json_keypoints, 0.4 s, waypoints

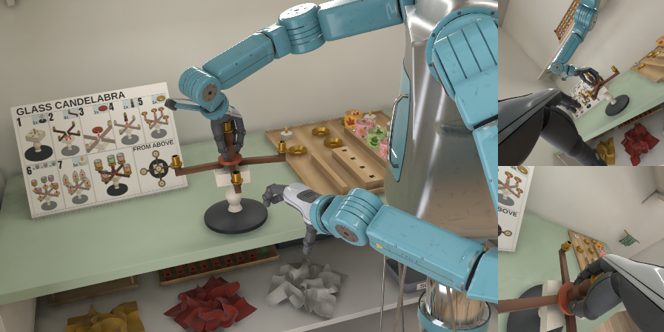R 507 -183 187, 0 -1 -100, -35 -94 0, 24, tips 12 26 125, 24 66 125, 7 65 125. L 325 113 173, 39 -37 -84, -62 57 -54, 96, tips 15 12 123, 21 -106 124, 4 -106 125. Base. Camera 171 1050 763, 21 -87 -44, -98 -19 -8
{"right": {"points": [506.8, -182.4, 306.8, 515.0, -162.3, 186.7, 499.4, -204.0, 186.9], "thumb": [12.3, 25.9, 124.6], "index": [23.7, 65.8, 124.7], "middle": [6.7, 64.9, 125.4]}, "left": {"points": [277.5, 157.8, 274.3, 288.9, 146.7, 142.0, 360.4, 80.2, 204.6], "thumb": [15.1, 12.0, 123.1], "index": [21.2, -105.7, 124.2], "middle": [4.1, -106.2, 125.3]}, "base": [0.0, 0.0, 0.000]}

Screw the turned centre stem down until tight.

{"right": {"points": [507.7, -182.9, 306.8, 518.1, -157.8, 186.7, 498.4, -209.2, 186.9], "thumb": [14.4, 20.8, 123.9], "index": [23.7, 71.3, 124.7], "middle": [6.7, 71.5, 125.1]}, "left": {"points": [277.8, 157.8, 274.3, 289.2, 146.8, 142.0, 360.6, 80.2, 204.5]}, "base": [-0.1, 0.0, 0.000]}
